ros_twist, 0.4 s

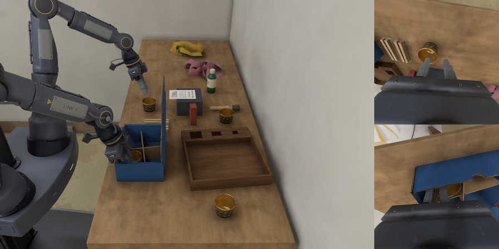R 436 -8 46, 32 14 -94, -8 99 12, 13. L 391 419 90, 35 -5 -93, -15 98 -11, 34. Base. Camera 698 -771 772, -8 81 -58, 99 11 2

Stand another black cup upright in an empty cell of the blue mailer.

right_twist: {linear: {x: 0.001, y: -0.006, z: 0.099}, angular: {x: 0.00, y: 0.00, z: 0.00}}
right_gripper: {position: 0.013}
left_twist: {linear: {x: 0.036, y: -0.005, z: -0.089}, angular: {x: 0.02, y: 0.00, z: -0.02}}
left_gripper: {position: 0.020}
cmd_vel: {linear: {x: 0.000, y: 0.000}, angular: {z: 0.000}}
